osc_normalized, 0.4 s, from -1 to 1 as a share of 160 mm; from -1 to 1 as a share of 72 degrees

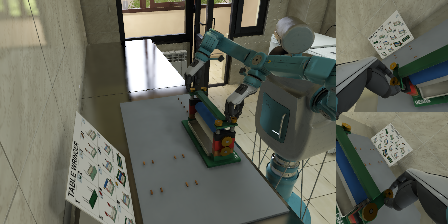R 510 -153 215, 0 0 -100, 94 35 0, 11, tips 14 29 124, 16 67 125, 7 43 64. L 451 147 214, -1 0 -100, -94 -34 0, 11, tips 16 -29 124, 16 -66 125, 6 -44 65. Base. Camera 889 865 713, -21 -84 -50, -97 25 -2

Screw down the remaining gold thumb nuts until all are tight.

[-0.002, -0.004, 0.000, 0.000, -0.002, -0.337, 1.00, 0.007, -0.002, 0.000, 0.000, 0.000, 0.000, 0.000, 0.013, -0.003, -0.003, 0.003, 0.002, 0.001, -0.001, -0.340, 1.00, 0.000, 0.000, 0.000, 0.000, 0.000, 0.000, 0.000, -0.006, -0.008, 0.000, 0.000, 0.000]
